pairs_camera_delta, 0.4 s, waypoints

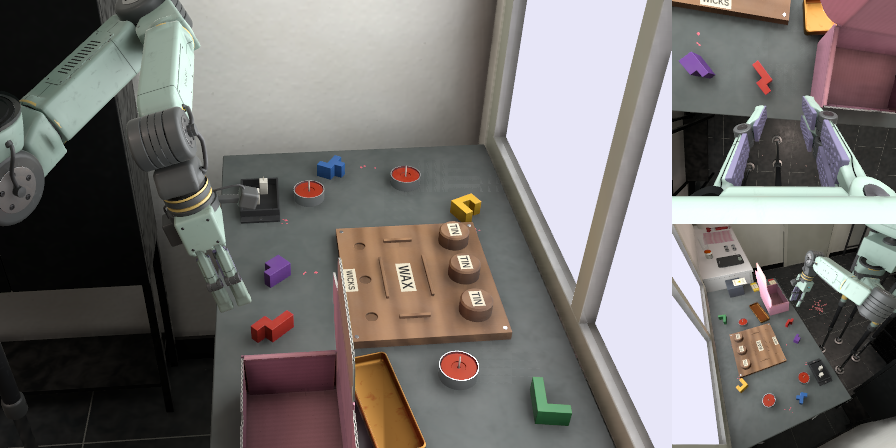R -149 86 1143, 27 78 57, 18 54 -82, 45. Base. Camera 1672, 0 -79 -61

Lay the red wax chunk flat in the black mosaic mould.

position x=+29 y=+18 z=+44 rotation rx=+3.5 ry=-22.5 rz=-16.6
